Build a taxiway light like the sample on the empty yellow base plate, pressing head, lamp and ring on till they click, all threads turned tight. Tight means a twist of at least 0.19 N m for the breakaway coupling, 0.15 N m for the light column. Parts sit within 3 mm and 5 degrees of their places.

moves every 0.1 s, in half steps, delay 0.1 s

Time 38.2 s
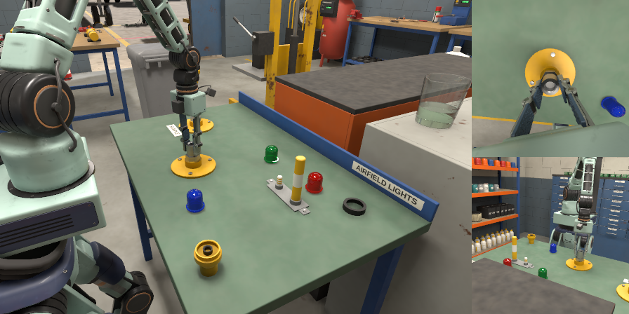C529 R465612473500600499569499428036e431472433

R503500503502604501500
R503500503502604501500
R503500503502604501500e467510520
R504500502503604499500
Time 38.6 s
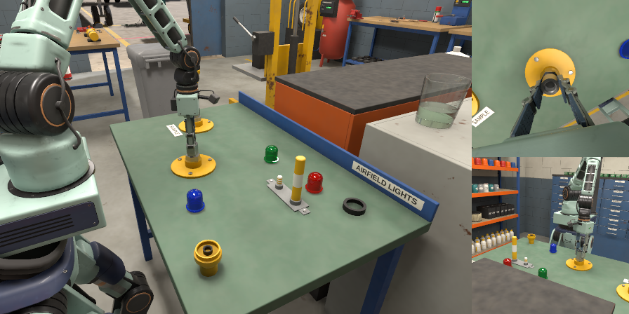C529 R465612473499600499497499400036e425473436

R504500502503604499500
R504500502503606499500
R502500501501604498500
R502500501500604500500
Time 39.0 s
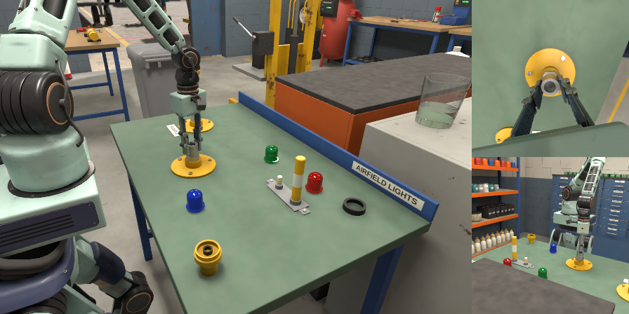C529 R465612473499600500426499433036e417476441

R502500501500604500500e462520522
R500500500500606500500
R500502500500604500500
R500502500500600500500
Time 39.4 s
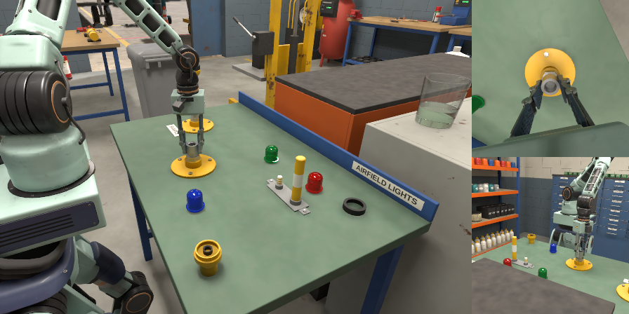C529 R465612473500600500400500506036e410480445

R500502500500578500500
R498500499499552502500
R498500499499526502500
hold
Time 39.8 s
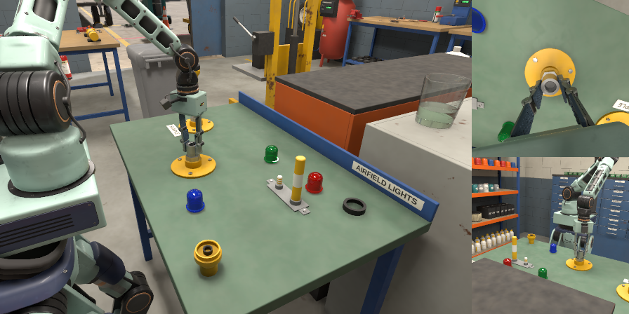C529 R466612473500600500414500552037e405483448

R498502499500508500500
hold
R498502499500506500517
hold
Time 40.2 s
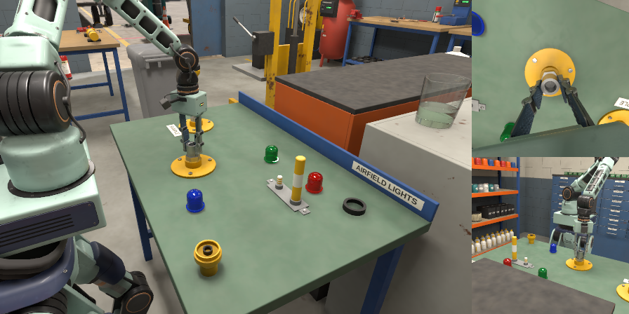C529 R466612473500600500415500553037e404484448

hold
hold
R500498500
hold
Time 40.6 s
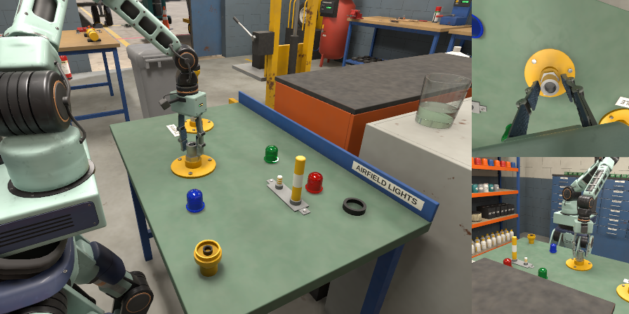C529 R465612473500600500416500555054e404484448

hold
hold
R500490500500490500503
R500478500500476500500
R500464500500462500500e496476479
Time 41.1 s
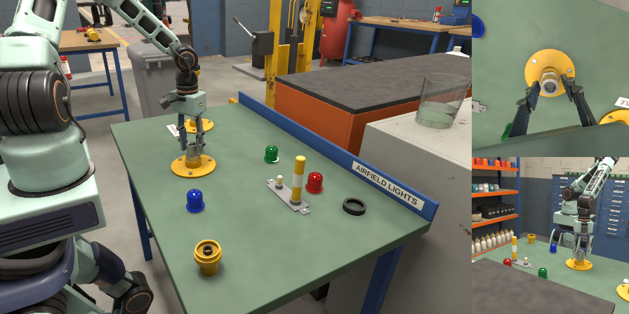C529 R465611473500600500415500553054e404483447

R505452498500450500500
R522450486500436500500
R539456471500426500500
R554464463500420500500
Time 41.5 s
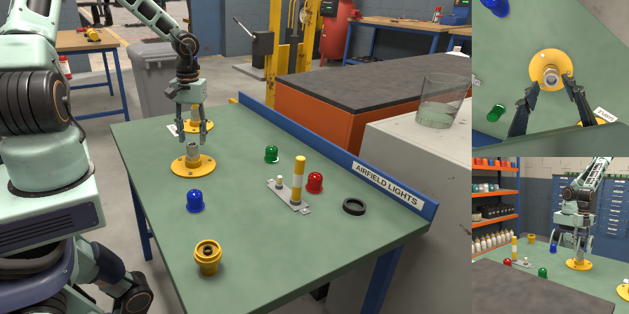C529 R467602472500600500402500517057e406476441

R560472459499418497500
R562478458499418497500
R562478458500420500500
R563480456500420500500
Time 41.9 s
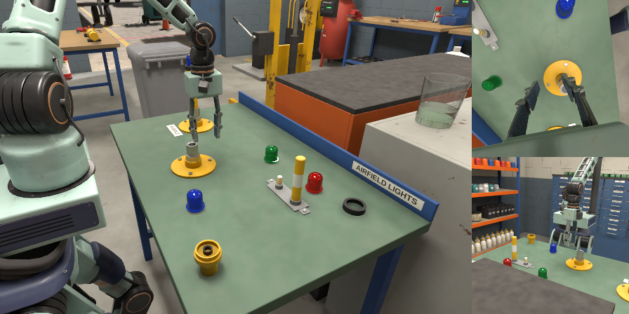C529 R480595463500600500410500457057e418470433

R563480456498420499500
R561482457499420497500e543494477
R563480456501418498500
R563482456498420499500
